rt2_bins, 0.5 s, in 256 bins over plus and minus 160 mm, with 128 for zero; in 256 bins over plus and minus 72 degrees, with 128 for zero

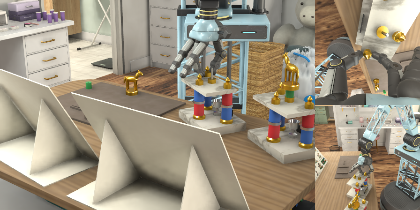R 629 -17 167, 0 -1 -100, 65 -76 1, 23, tips 0 -25 176, 30 124 157, 0 22 178, -30 124 157. Camera 2351 1 659, -94 -10 -34, -10 99 -2

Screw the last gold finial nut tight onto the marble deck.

0 128 128 129 129 128 47 253 128 138 124 128 117 136 128 114 123 128 117 137
